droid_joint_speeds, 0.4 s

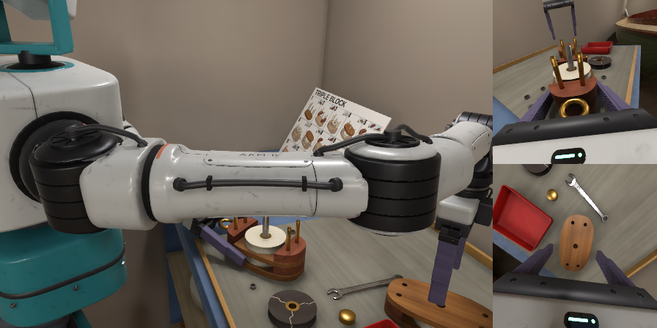R joints 95 48 -100 61 -85 86 -93, 567 -419 111, 0 -2 -100, 96 26 -1, 109. L joints 67 38 -111 101 -124 -11 6, 438 -59 34, 25 -92 -31, -96 -26 0, 98. Torso joints 388. Base. Camera -59 -652 552, 58 72 -38, 79 -62 1

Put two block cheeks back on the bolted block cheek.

[-0.15, -0.02, 0.01, -0.10, 0.02, -0.13, -0.07, 0.15, 0.00, 0.00, 0.00, 0.00, 0.00, 0.00, 0.00, 0.31, 0.000, 0.000, 0.000, 0.000]
